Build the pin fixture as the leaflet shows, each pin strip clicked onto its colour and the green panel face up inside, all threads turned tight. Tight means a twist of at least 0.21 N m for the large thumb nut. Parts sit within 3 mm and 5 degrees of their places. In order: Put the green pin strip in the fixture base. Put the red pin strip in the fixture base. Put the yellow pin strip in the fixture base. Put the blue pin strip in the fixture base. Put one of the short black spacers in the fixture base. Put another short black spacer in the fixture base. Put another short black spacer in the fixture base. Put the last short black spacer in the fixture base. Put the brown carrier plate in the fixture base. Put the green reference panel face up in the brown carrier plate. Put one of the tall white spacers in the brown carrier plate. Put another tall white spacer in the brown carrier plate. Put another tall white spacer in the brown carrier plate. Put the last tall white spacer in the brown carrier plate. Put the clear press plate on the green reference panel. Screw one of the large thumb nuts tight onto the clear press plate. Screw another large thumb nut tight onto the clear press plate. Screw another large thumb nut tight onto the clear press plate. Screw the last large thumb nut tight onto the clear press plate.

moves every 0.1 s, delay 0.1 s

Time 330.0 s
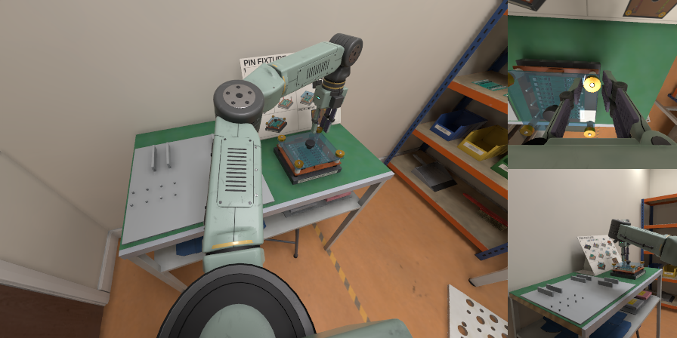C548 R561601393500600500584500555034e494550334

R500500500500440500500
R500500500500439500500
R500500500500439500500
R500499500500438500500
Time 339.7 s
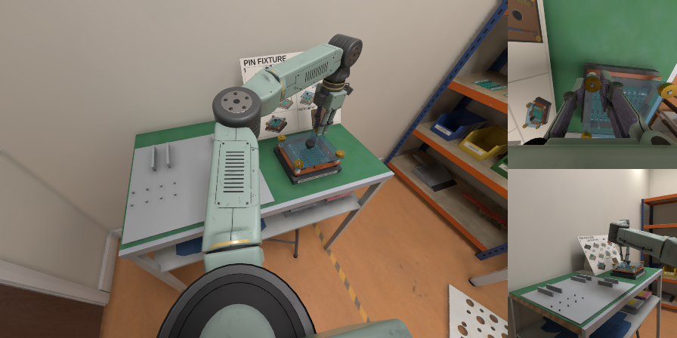C548 R561601393500600500520500402026e493554335

R500500500500560500500
R500500500500560500500
R500500500500560500500
R500500500500561500500
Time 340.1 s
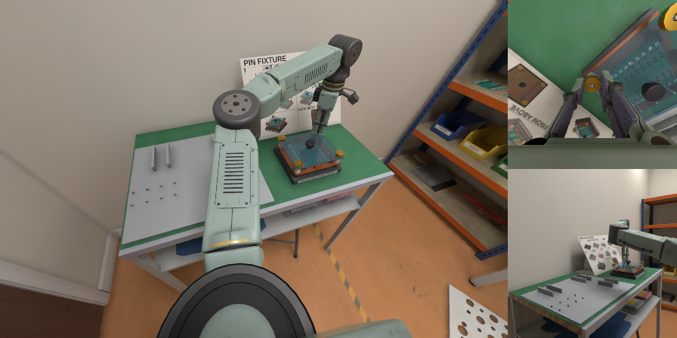C548 R561601393500600500439500421026e493556335

R500500500500559500500
R500500500500560500500
R500500500500560500500
R500500500500559500500
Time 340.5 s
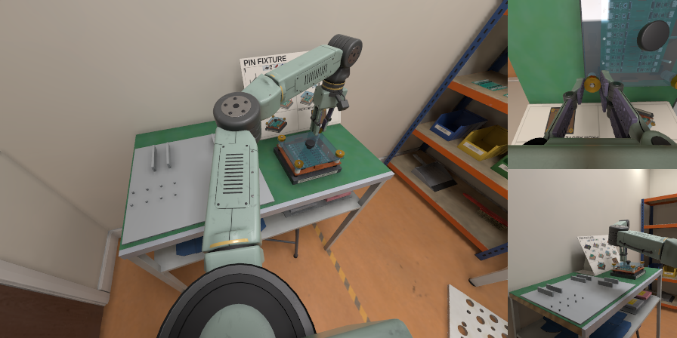C548 R561601393500600500400500492026e493557336

R500500500500560500500
R500500500500556500500
R500500500500535500500
R500500500500515500500
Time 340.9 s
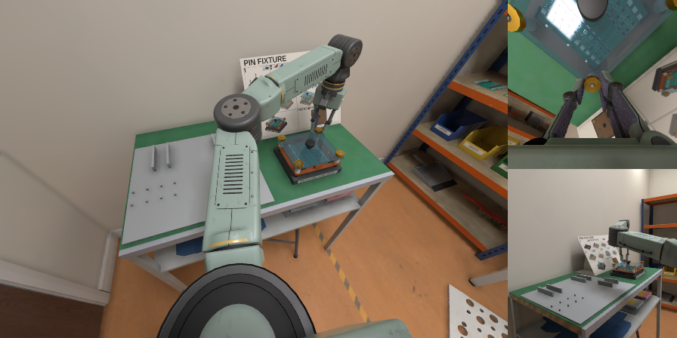C548 R561601393500600500420500560026e493558336

hold
hold
R500500500500491500510
R500500500500480500508
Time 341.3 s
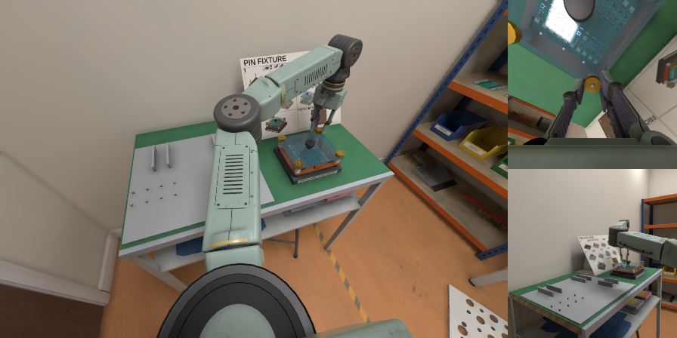C548 R561601393500600500419500559026e493558336

R500500500500464500500
R500500500500451500500
R500500500500443500500
R500500500500442500500
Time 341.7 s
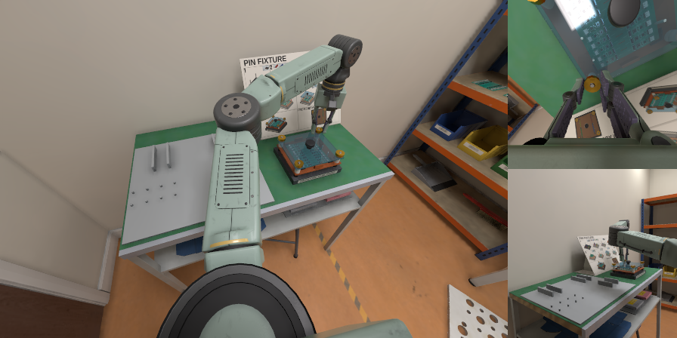C548 R561601393500600500400500499032e493557336

R500500499500442500500
R500500500500440500500
R500500500500441500500
R500500500500440500500
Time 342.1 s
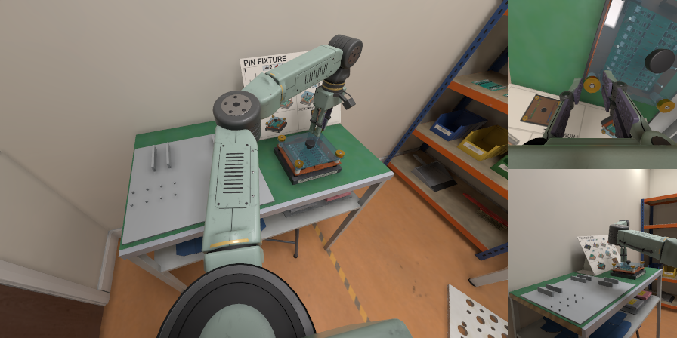C548 R561601393500600500433500426034e493556335

R500500500500440500500e500500500
R500500500500441500500
R500500500500441500500
R500500500500441500500
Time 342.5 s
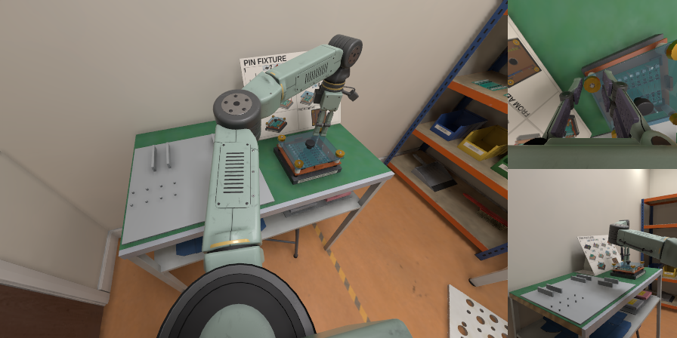C548 R561601393500600500512500401034e493555335

R500500500500442500500
R500500500500441500500
R500499500500440500500
R500500500500441500500
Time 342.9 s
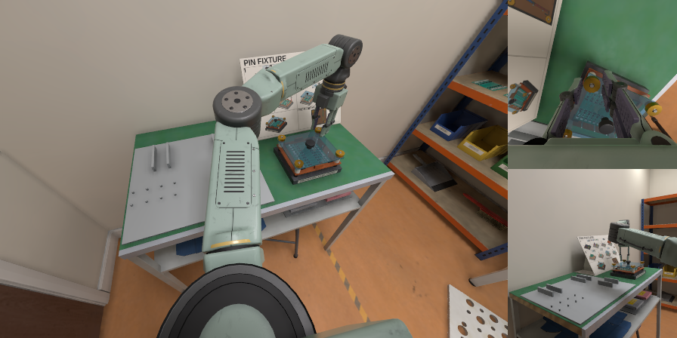C548 R561601393500600500581500441034e493553335

R500500500500441500500
R500500500500442500500
R500500500500441500500
R500500500500442500500
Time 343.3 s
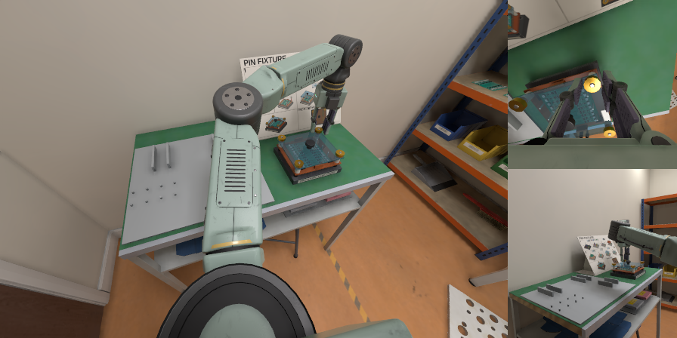C548 R561601393500600500598500520034e493551334

R500500500500440500500
R500500500500441500500
R500499500500441500500
R500500500500446500500
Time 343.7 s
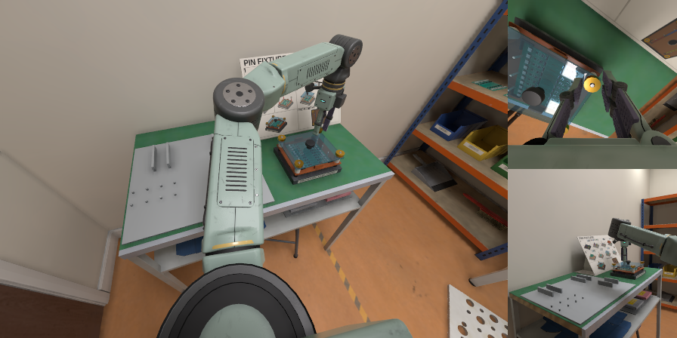C548 R561601393500600500551500586034e493549333

R500500500500464500500
R500500500500486500500
hold
R500500500500500500500
